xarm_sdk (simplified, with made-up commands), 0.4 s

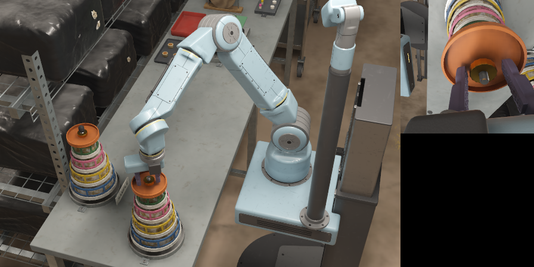R 379 335 257, 0 -1 -100, 88 48 -1, 41. Base. Camera -85 1289 1382, 24 -70 -68, -95 -30 -3
arm.set_servo_cartesian([378.8, 335.5, 256.7, -179.7, 0.4, 118.5])
arm.set_gripper_position(488)
base.move(0.0, 0.0, 0.0)

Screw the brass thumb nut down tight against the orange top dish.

arm.set_servo_cartesian([391.5, 326.0, 256.8, -179.7, 0.2, 166.5])
